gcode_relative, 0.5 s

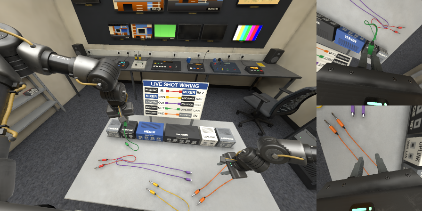R 369 -333 132, 11 20 -97, 97 17 15, 34. L 474 214 361, 11 3 -99, -27 96 0, 12. Base. Camera 133 7 799, 74 7 -67, 9 -100 0

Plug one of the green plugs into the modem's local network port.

T2 G91 G1 X-1.2 Y-0.7 Z1.2 A-0.1 B-0.4 C0.5 S0.4
